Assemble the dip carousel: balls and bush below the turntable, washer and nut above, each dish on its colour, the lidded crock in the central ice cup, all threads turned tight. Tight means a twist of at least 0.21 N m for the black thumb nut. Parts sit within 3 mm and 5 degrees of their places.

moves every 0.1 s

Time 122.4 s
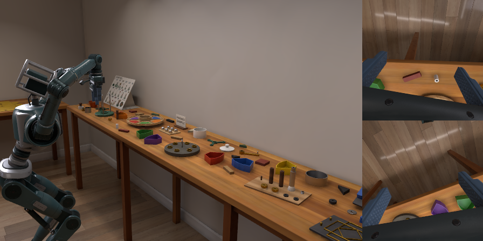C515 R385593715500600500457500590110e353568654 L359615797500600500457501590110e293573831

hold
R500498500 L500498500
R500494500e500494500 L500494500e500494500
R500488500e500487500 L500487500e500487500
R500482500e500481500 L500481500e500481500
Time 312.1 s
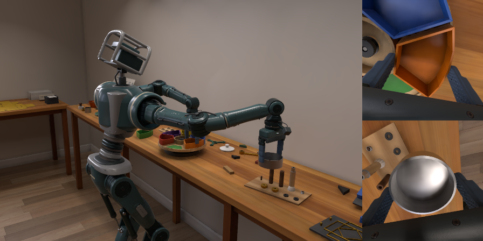C515 R596627571500600499420500440097e524590573 L519649696500600500559500419085e469582752

hold
L500500500
hold
hold
L500487501500500500508
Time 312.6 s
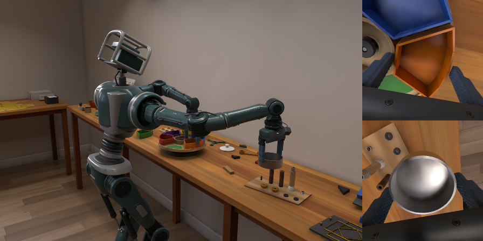C515 R596627571500600499420500440097e524590573 L519649697500600500559500419092e469582752

L498475503e496483503
L490467512500499499500
L480468524500498500500
L469481537500496500500
L462498547500496500500e466494547
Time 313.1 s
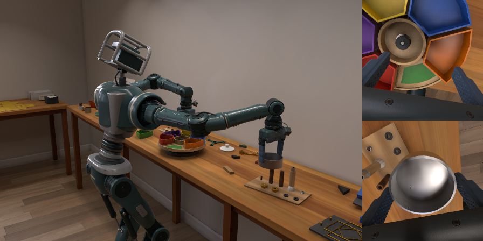C515 R596627571500600500420500440097e524590573 L511635706501600500562500421100e461574763

L459508551500496500500e459498549
L458510551500495501500e455502546
L457510551500495501500e451504542
L458509551500496501500e447506538
L458509551500496501500e443507533
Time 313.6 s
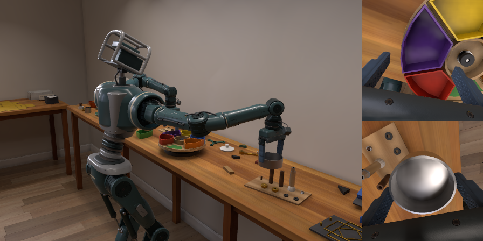C515 R596627571500600500420500440097e524590573 L486640735501600500568499427100e435574786

L458510551500495501500e439508528
L458510551501495500500e436509522
L459509551501496500500e434511516
L459509551500496500500e430512510
L458509551500495501500
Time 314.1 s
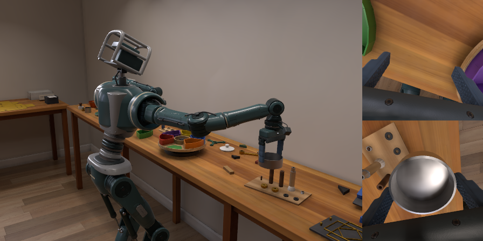C515 R596627571500600500420500440097e524590573 L463645761501600500574499433100e399580796

L458509550500495501500
L459510550501496501500
L461510548501496500500
L464512544500496500500
L475517531500497500500
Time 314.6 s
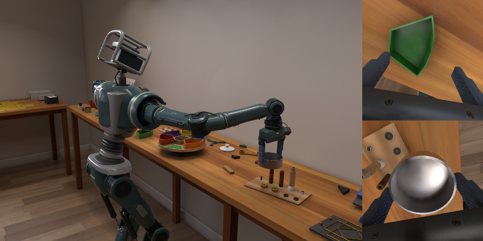C515 R596627571500600499420500440097e524590573 L442651786501600500579499439100e368588790

L486519517
L495513507
hold
hold
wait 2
L501507501500500501500
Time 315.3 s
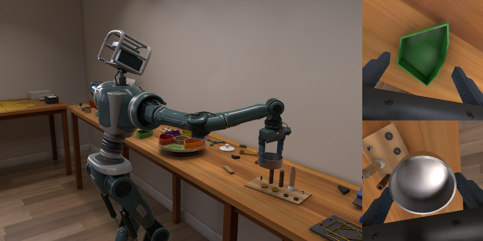C515 R596627571500600499420500440097e524590573 L439655788501600500580499439100e364590788

L501515502
L501519502
L500516501
L500510500
hold
